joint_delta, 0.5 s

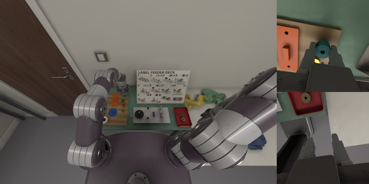R joints 53 0 39 117 0 23 -54, 225 -405 1044, 1 0 -100, 1 -100 0, 39. L joints -7 53 34 55 0 37 7, 539 128 895, 1 0 -100, 0 -100 0, 31. Torso joints 820. Base. Head 0 55. Camera 15 -1 1685, 57 0 -82, 0 -100 0

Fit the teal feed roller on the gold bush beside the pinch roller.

R500500500500500500499500 L466338532620499511535490 B500500500 E500500
